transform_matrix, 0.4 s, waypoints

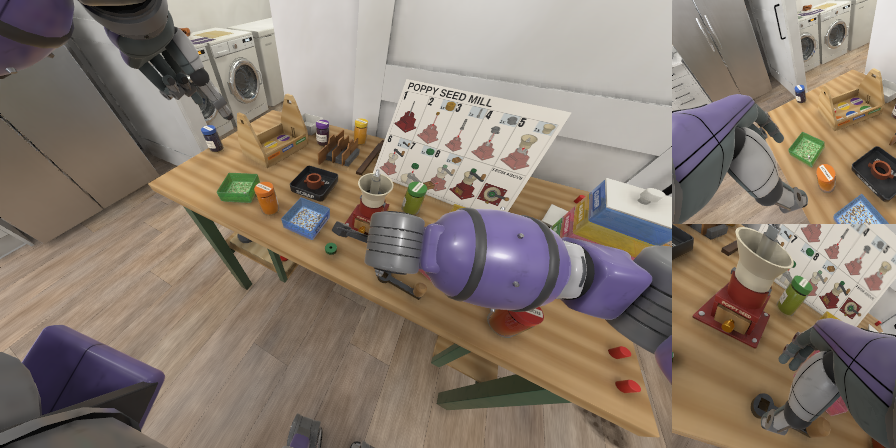R 427 -2 73, 1 3 -100, 96 -29 0, 64, tips 15 8 125, 24 87 125, 6 86 125, -10 40 67. L 428 329 357, 32 -12 -94, -36 -93 -1, 44, tips 15 -6 124, 15 -87 125, 6 -43 74, -10 -40 66. Base. Head 18 49. Camera 138 25 500, 62 21 -76, 31 -95 0
right matrix: 0.290 0.957 0.007 0.427 0.956 -0.290 0.033 -0.002 0.034 -0.003 -0.999 0.073; gripper: 0.064; thumb: 0.015 0.008 0.125; index: 0.024 0.087 0.125; middle: 0.006 0.086 0.125; ring: -0.010 0.040 0.067
left matrix: 0.876 -0.361 0.320 0.428 -0.342 -0.932 -0.117 0.329 0.341 -0.007 -0.940 0.357; gripper: 0.044; thumb: 0.015 -0.006 0.124; index: 0.015 -0.087 0.125; middle: 0.006 -0.043 0.074; ring: -0.010 -0.040 0.066
base: 0.000 0.000 0.000
head: 0.320 0.861

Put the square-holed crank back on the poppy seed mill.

right matrix: 0.287 0.958 -0.005 0.422 0.958 -0.287 -0.002 -0.004 -0.003 -0.004 -1.000 0.060; ring: -0.010 0.040 0.066
left ring: -0.010 -0.041 0.066
